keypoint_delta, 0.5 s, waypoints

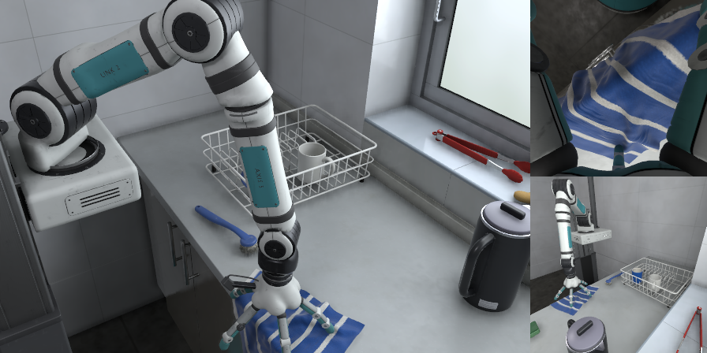R 21 882 741, -3 100 -1, 86 3 50, 158, tips 0 -118 127, 113 -36 129, 67 89 133, -68 94 130, -113 -37 129. Camera 882, 0 56 83, 100 0 0

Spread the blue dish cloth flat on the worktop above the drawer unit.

R548509544505504505508495500i500500500m503513490r499502499l501500500
